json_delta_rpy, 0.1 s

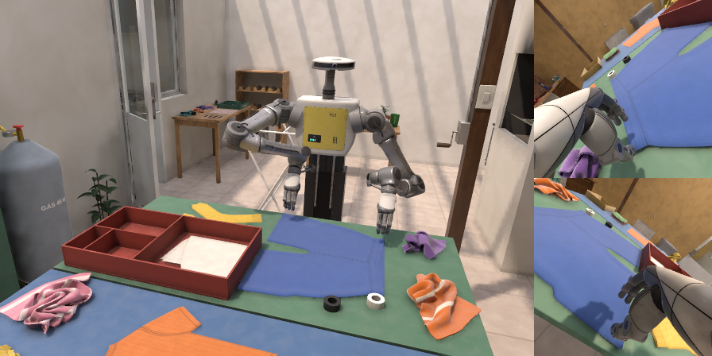R 403 -84 870, 8 0 -100, 100 0 8, 47, tips 13 19 134, 25 84 136, 6 81 135, -11 81 131. L 507 318 867, 8 0 -100, -100 1 -8, 45, tips 14 -20 134, 25 -80 136, 6 -81 135, -11 -81 131. Base. Camera 2003 247 1595, -90 -26 -34, -28 96 2

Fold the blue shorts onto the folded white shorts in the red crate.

{"right": {"position": {"x": -2.4, "y": -2.7, "z": -2.4}, "rotation": {"roll": 0.2, "pitch": -0.5, "yaw": 0.1}, "grip": 0.42, "thumb": {"thumb_x": -0.9, "thumb_y": -1.9, "thumb_z": 0.5}, "index": {"index_x": 0.0, "index_y": 2.4, "index_z": 0.0}}, "left": {"position": {"x": 1.9, "y": -3.1, "z": -0.4}, "grip": 0.39}}
